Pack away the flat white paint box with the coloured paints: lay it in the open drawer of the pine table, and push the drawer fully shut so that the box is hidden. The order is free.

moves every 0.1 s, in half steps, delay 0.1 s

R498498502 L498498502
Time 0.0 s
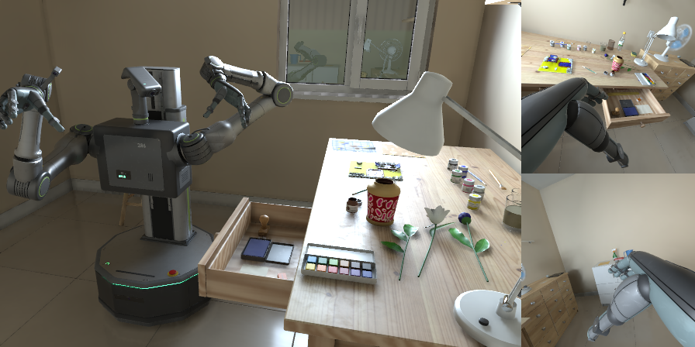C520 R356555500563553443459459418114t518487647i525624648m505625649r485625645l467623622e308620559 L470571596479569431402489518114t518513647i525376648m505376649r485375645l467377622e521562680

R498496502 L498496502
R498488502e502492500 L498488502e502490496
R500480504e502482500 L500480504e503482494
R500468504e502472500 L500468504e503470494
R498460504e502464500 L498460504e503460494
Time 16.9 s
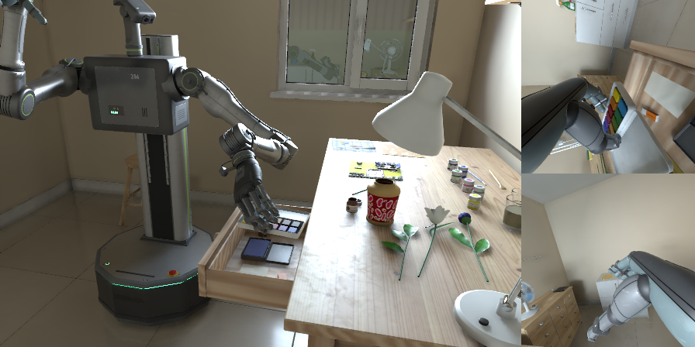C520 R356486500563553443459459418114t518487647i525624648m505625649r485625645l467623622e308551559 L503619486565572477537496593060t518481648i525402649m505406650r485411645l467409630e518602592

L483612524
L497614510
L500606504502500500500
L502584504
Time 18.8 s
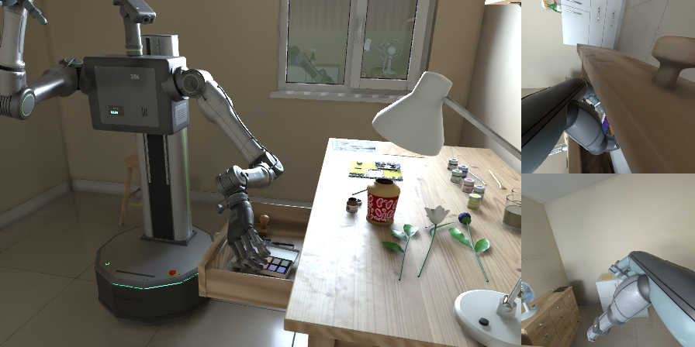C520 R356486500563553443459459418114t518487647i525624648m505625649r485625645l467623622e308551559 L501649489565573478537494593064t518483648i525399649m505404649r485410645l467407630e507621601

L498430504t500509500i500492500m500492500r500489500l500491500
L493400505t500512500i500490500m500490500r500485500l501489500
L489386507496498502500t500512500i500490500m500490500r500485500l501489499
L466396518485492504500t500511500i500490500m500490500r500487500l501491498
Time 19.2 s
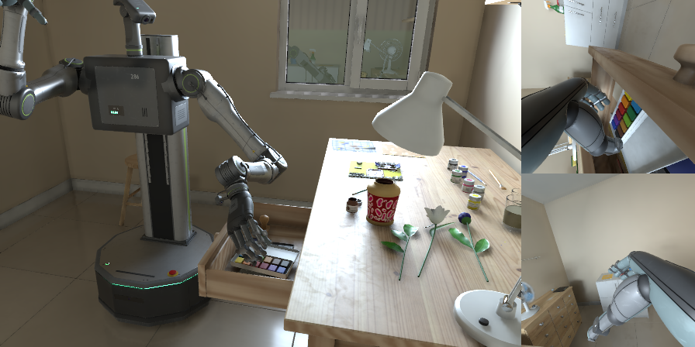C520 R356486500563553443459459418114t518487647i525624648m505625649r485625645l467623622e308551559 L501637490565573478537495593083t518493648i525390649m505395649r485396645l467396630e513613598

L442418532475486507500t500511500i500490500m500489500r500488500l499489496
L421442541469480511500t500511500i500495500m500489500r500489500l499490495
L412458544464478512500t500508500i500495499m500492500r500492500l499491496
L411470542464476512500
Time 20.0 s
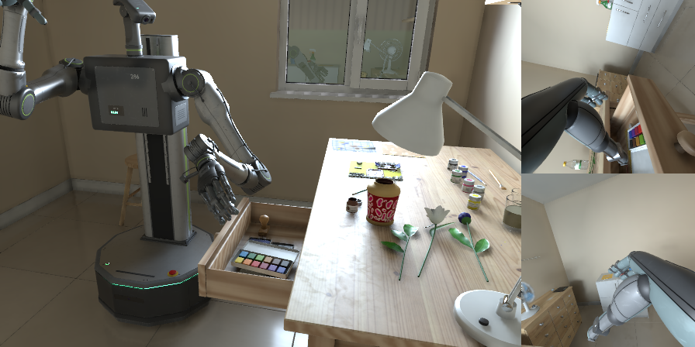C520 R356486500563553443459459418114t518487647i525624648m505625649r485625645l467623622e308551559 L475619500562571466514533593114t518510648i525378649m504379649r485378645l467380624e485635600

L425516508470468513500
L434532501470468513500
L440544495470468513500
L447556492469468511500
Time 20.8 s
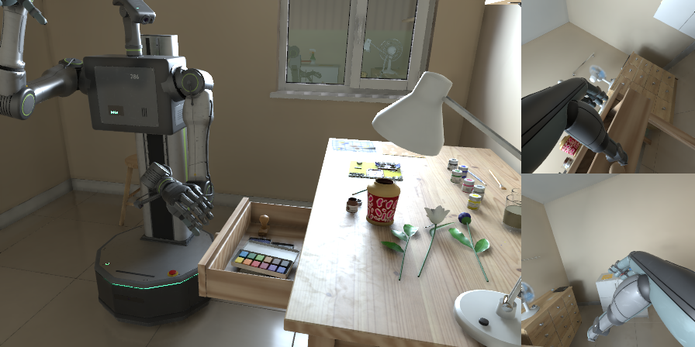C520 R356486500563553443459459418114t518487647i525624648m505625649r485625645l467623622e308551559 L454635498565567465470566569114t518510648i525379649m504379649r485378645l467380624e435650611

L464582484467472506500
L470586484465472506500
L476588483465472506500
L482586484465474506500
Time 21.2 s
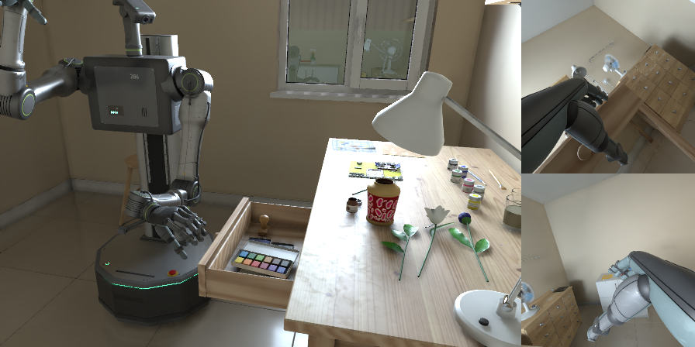C520 R356486500563553443459459418114t518487647i525624648m505625649r485625645l467623622e309551559 L448651495569562463457577548114t518510648i525379649m504379649r485378645l467380624e426649610

L492580485467476506500
L512560485475482505500
L532536485485490504500
L531514489494496503500
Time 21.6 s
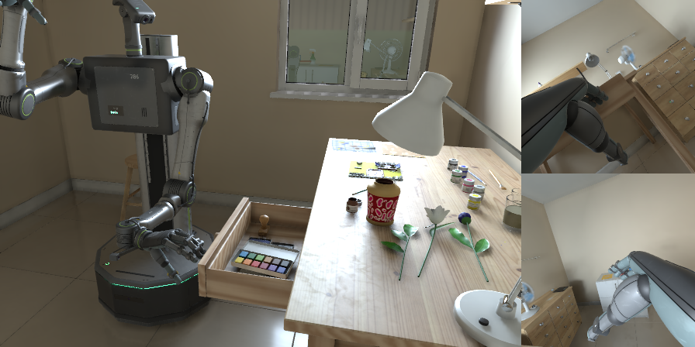C520 R356486500563553443459459418114t518487647i525624648m505625649r485625645l467623622e309551559 L450662492572557461450582529114t518510648i525379649m504379649r485378645l467380624e425647603

L519504496
hold
hold
hold
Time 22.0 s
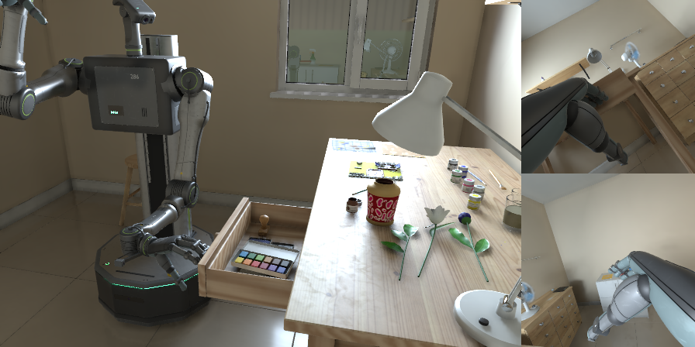C520 R356486500563553443459459418114t518487647i525624648m505625649r485625645l467623622e309551559 L452663491572558461449582528114t518510648i525379649m504379649r485378645l467380624e427646602

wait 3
L500498500
hold
hold
L500498502
hold
hold
L508500499
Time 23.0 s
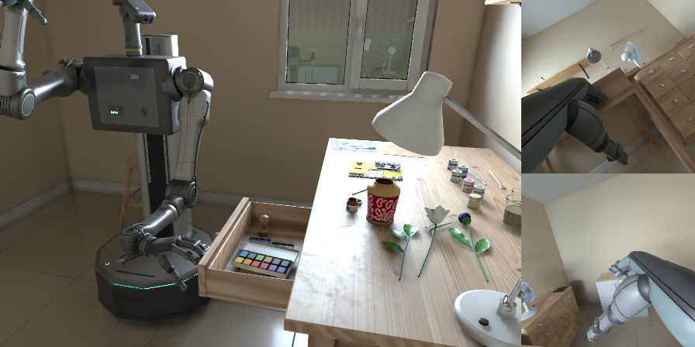C520 R356486500563553443459459418114t518487647i525624648m505625649r485625645l467623622e309551559 L452664491572558461449581528114t518510648i525379649m504379649r485378645l467380624e427646602

L517500496
L525500493
L527498493
L535498492
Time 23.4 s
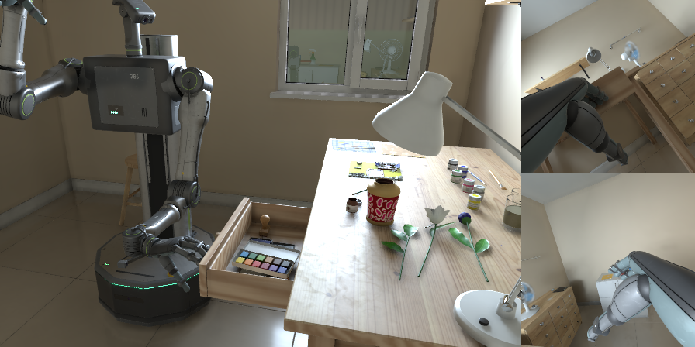C520 R356486500563553443459459418114t518487647i525624648m505625649r485625645l467623622e308551559 L456664490572558461449582528114t518510648i525379649m504379649r485379645l467380624e430646601

L546498489r500499499
L566498485r500498499
L585500481
L605500476r500497500
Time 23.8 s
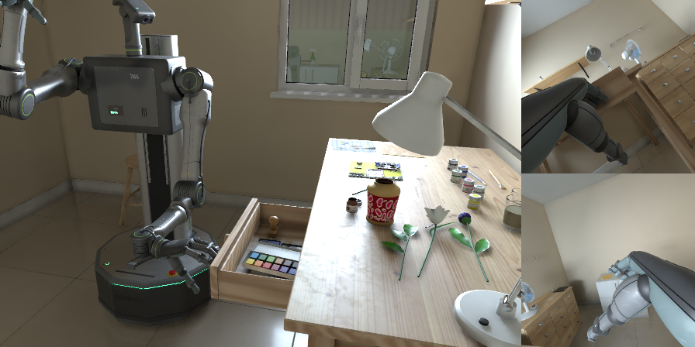C520 R356486500563553443459459418114t518487647i525624648m505625649r485625645l467623622e308551559 L468664487572558461450582528114t518510648i525379649m504379649r485379644l467380624e437646599

L620498471
L626496470
L626496470r500498500
L624496472
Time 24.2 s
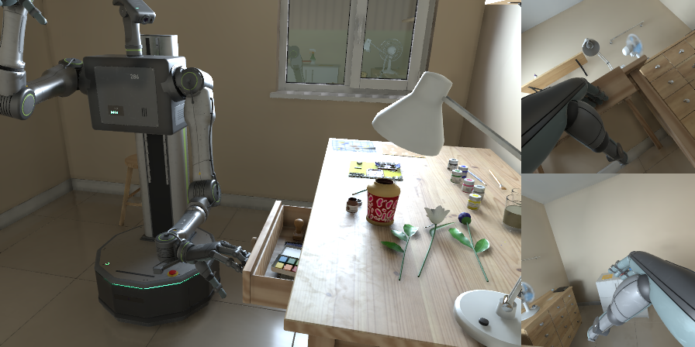C520 R356486500563553443459459418114t518487647i525624648m505625649r485625645l467623622e309551559 L487664482572558461449582528114t518510648i525379649m504379649r485378645l467380624e453643595

L624496472
L624496472
L620496471
L607496476
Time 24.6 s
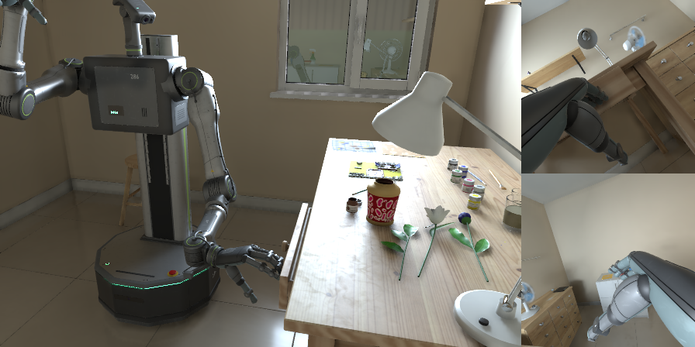C520 R356486500563553443459459418114t518487647i525624648m505625649r485625645l467623622e308551559 L512664476572558461449582528114t518510648i525379649m504379649r485378645l467380624e467638590

L593496480
L570496486
L549496489
L531496493
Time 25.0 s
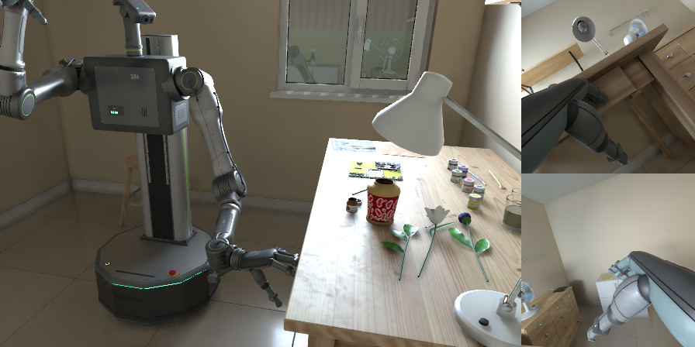C520 R356486500563553443459459418114t518487647i525624648m505625649r485625645l467623622e308551559 L524664474572558461449582528114t518510648i525379649m504379649r485378645l467380624e474633586

L521496496
L514496498
L512496499
L510496499
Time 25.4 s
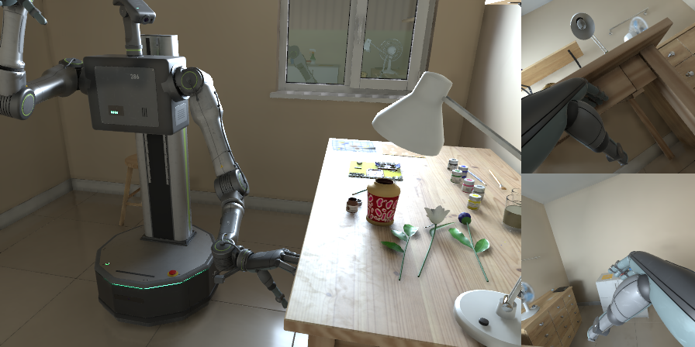C520 R356486500563553443459459418114t518487647i525624648m505625649r485625645l467623622e308551559 L527664473572558461449582528114t518510648i525379649m504379649r485378645l467380624e476632585

L508496499
L510498499r500497499
L512500499r500496499
Lr500495499
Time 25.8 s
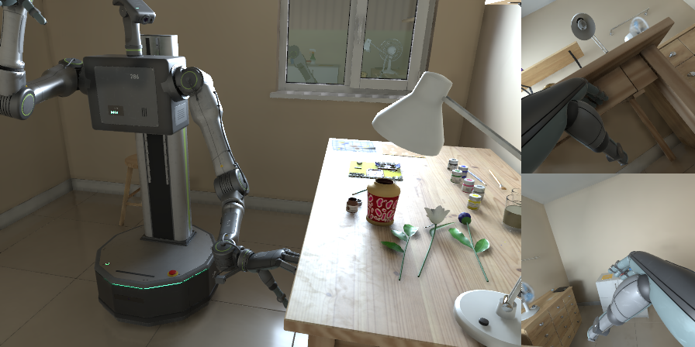C520 R356486500563553443459459418114t518487647i525624648m505625649r485625645l467623622e308551559 L527664473573557461450582527113t518510648i525379649m505379649r486381645l467380624e476631584

Lr499494499
L508500499502502502500r499493499
Lr499492499
Lm500499499
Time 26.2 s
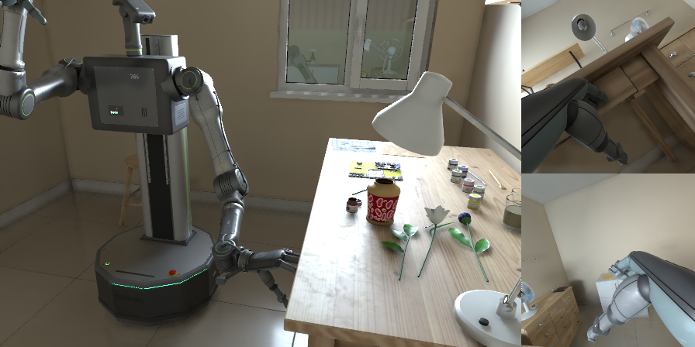C520 R356486500563553443459459418114t518487647i525624648m505625649r485625645l467623622e308551559 L527664473573556461451583527113t518510648i525379649m505379649r486381645l467380624e475631584

R498498504 L504500500t500501500i500499500m500498499r499490499l500499499
L485500506t500503499i500497499m500495499r499487498l500497498
L458498513m500497500
L429496520r499489498l499496498
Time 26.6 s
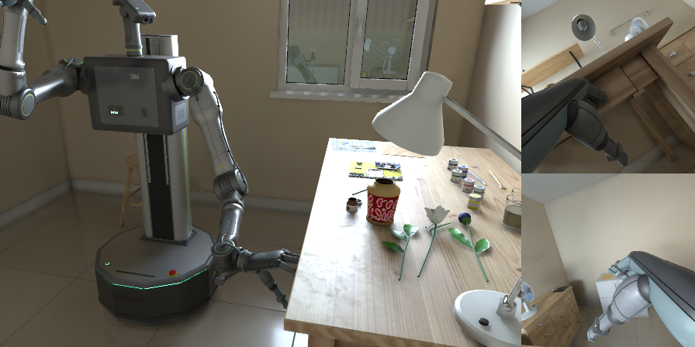C520 R356486500563553443460459418114t518487647i525624648m505625649r485625645l467623622e308551559 L524664474573557461450582528114t518513647i525376648m504375649r485369643l468380624e475632585

R498498504 L407496524r500501501
L401496525r500506502
L403496523r501507501
L417498523
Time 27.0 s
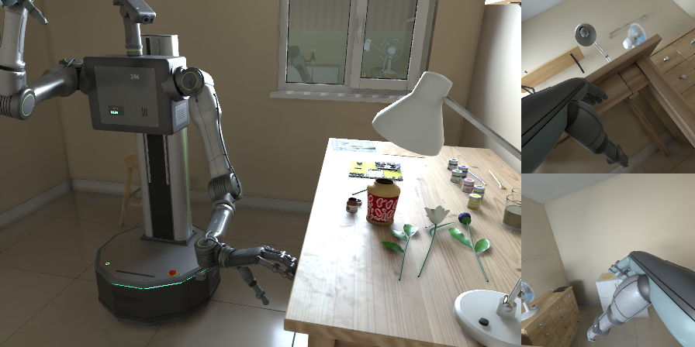C520 R356486500563553443459459418114t518487647i525624648m505625649r485625645l467623622e308551559 L508664477572558461450582528114t517513647i525376648m504375649r485373645l467377622e467638590

L432498518
L458498511
R498496504 L479498506
R498498504
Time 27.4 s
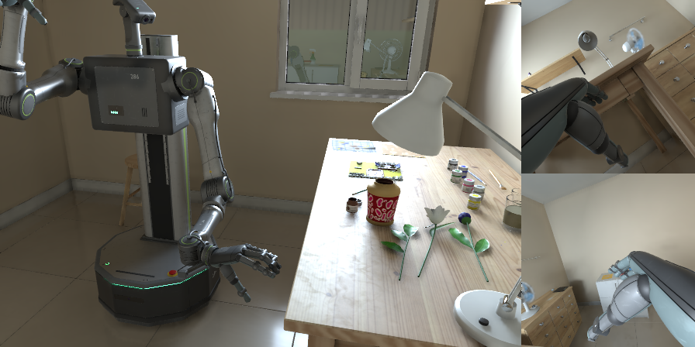C520 R356486500563553443459459418114t518487647i525624648m505625649r485625645l467623622e308551559 L499664480572558461450582528114t517513647i525376648m504375649r486375644l467377622e461641593

hold
hold
hold
hold
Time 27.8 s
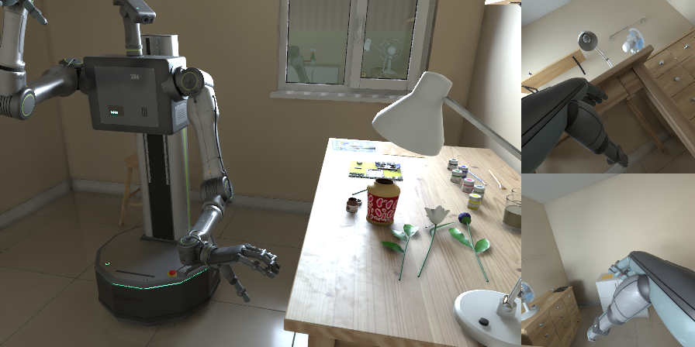C520 R356486500563553443459459418114t518487647i525624648m505625649r485625645l467623622e308551559 L499664479572558461450582528114t517513647i525376648m504375649r486375644l467377622e461641592

hold
hold
hold
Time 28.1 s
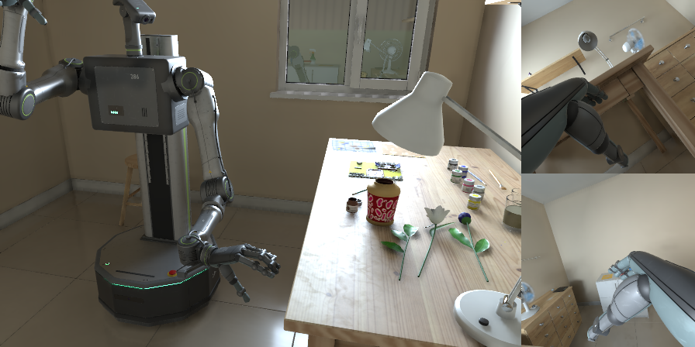C520 R356486500563553443459459418114t518487647i525624648m505625649r485625645l467623622e308551559 L499664479572558461450582528114t517513647i525376648m504375649r486375644l467377622e461641592

hold
hold
hold
hold
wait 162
done
